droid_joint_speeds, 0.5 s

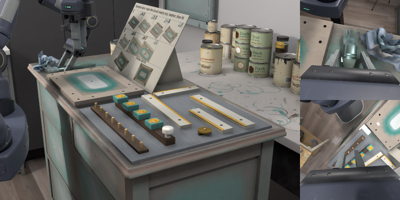R joints -12 2 13 91 -19 96 55, 354 -183 237, -1 0 -100, 50 86 -1, 26. L joints 32 28 12 90 -23 93 9, 337 380 18, -55 -18 -82, -31 95 0, 62. Torso joints 571. Base. Camera 243 -1307 480, 25 90 -35, 96 -27 -1

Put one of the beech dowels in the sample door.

[0.00, 0.00, 0.00, 0.01, 0.00, 0.00, 0.00, 0.76, -0.01, -0.07, 0.01, 0.01, 0.01, 0.01, -0.01, 0.44, 0.001, 0.000, 0.000, 0.000]
